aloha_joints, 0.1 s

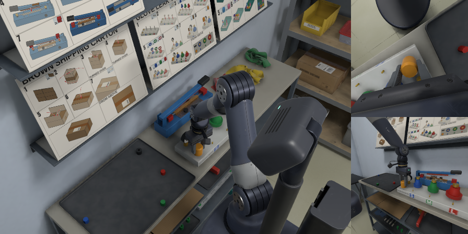R joints 26 36 103 0 41 169, 408 -167 913, 0 0 -100, 26 97 0, 40. Torso joints 541. Base. Camera -157 665 2114, 45 -54 -71, -77 -64 0
[0.446, 0.621, 1.803, -0.005, 0.719, 2.958, 0.36, 0.541, 0.000, 0.000, 0.000]

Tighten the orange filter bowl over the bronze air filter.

[0.446, 0.622, 1.805, -0.006, 0.717, 2.956, 0.47, 0.541, 0.000, 0.000, 0.000]
